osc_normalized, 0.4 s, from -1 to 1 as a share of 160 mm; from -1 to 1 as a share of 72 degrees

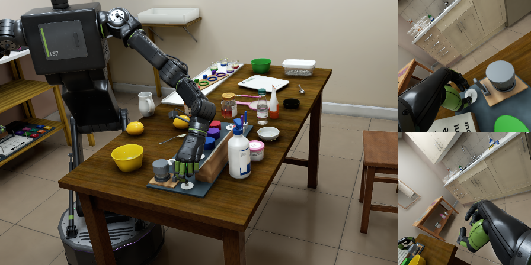R 376 -223 915, 41 87 -26, 90 -43 -1, 9, tips 18 30 106, 18 65 108, 6 43 74, -10 40 66, -21 39 60. L 596 418 799, 2 -8 -100, -87 48 -5, 20, tips 15 -29 124, 24 -64 125, 6 -64 125, -10 -40 66, -22 -39 60. Base. Camera 1716 437 1514, -89 3 -45, 8 99 -9

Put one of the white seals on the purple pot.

[0.000, 0.000, 0.000, 0.000, 0.000, 0.000, 0.80, 0.000, 0.000, 0.000, 0.000, 0.000, 0.000, 0.000, 0.000, 0.000, 0.000, 0.000, 0.000, 0.000, 0.000, 0.000, -0.004, 0.008, -0.058, 0.000, 0.000, 0.000, 0.58, 0.000, 0.000, 0.000, 0.000, 0.000, 0.000, 0.000, 0.000, 0.000, 0.000, 0.000, 0.000, 0.000, 0.000, 0.000, 0.000, 0.000, 0.000]
